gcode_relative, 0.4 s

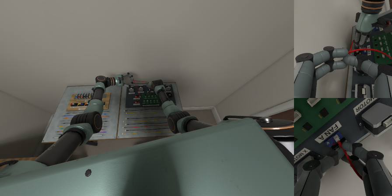R 661 -170 60, 55 6 -83, 53 75 40, 0, tips 0 -5 146, 12 7 147, -12 3 147. L 657 -22 217, 24 -91 -34, -80 2 -60, 0, tips 0 9 129, 12 0 131, -12 0 131. Base. Camera 120 -15 812, 50 -11 -86, -22 -98 0

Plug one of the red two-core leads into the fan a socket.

T1 G91 G1 X-1.7 Y-0.8 Z-4.8
T1 M100 (thumb) 0.0 10.6 -6.2
T1 M100 (index) 0.0 -8.2 -4.3
T1 M100 (middle) 0.0 -7.6 -3.5
